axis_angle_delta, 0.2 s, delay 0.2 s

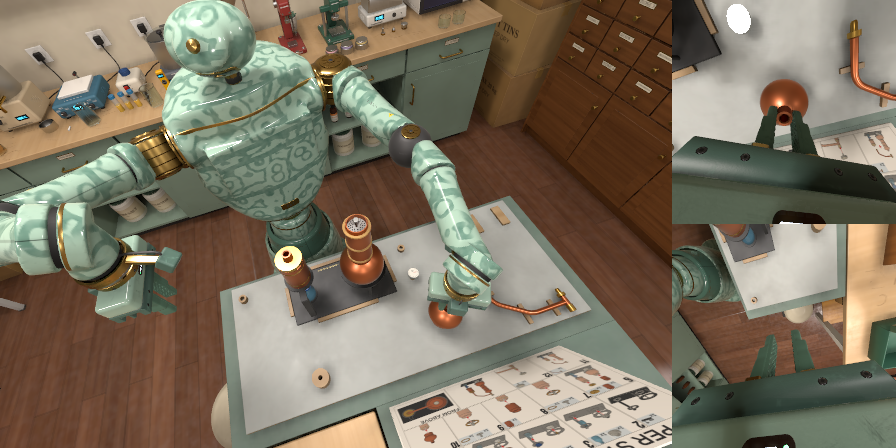R 458 -286 345, -1 -1 -100, 98 -21 0, 22. L 661 192 106, -1 0 -100, 66 75 0, 20. Base. Camera 779 -60 804, -54 16 -83, 47 88 -13

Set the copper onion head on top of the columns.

right position: 0.0 0.0 0.0
left position: 0.1 0.1 0.6; rotation: 0.27 -0.96 0.06 0.3; gripper: 0.9
base: 0.0 0.0 0.0
